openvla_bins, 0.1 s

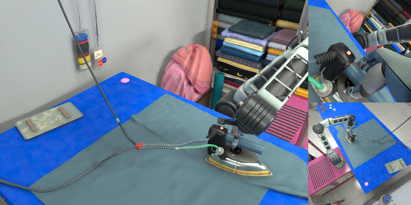R 262 117 953, -8 79 61, 27 -57 77, 50, tips 13 9 104, 17 73 105, 3 71 105, -10 70 102, -23 72 92. Camera 742, 0 -83 -56

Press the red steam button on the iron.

128 128 128 128 128 128 151 128 128 128 128 127 129 128 128 128 128 128 128 128 128 128
